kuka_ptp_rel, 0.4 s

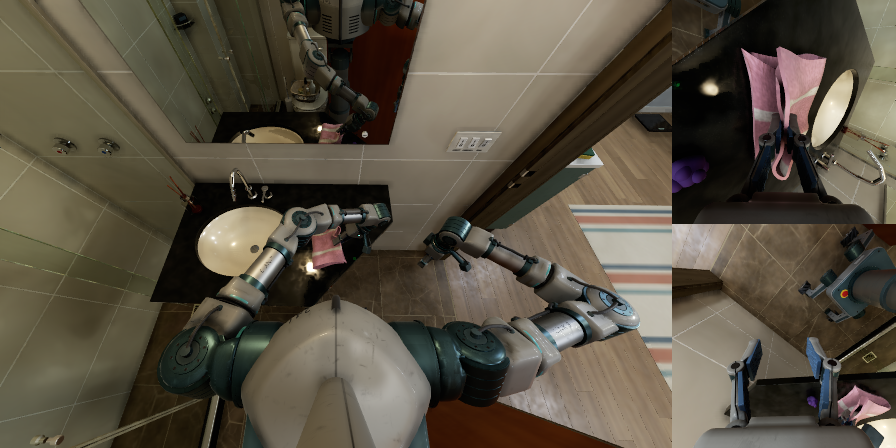R joints 47 77 -63 130 73 -84 9, 325 -336 990, 0 0 -100, -69 73 0, 58. L joints 76 -17 -115 52 88 -109 85, 416 -10 928, -17 68 -71, -16 69 70, 5. Torso joints 486. Base. Head 0 62. Camera 52 -7 1770, 47 0 -88, 0 -100 0

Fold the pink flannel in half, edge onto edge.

R: PTP_REL {A1 -0.02, A2 0.05, A3 -0.01, A4 -0.02, A5 0.01, A6 0.06, A7 -0.05}
L: PTP_REL {A1 -0.05, A2 -0.16, A3 0.05, A4 -0.26, A5 -0.06, A6 -0.08, A7 -0.09}
L: GRIP(0.0)
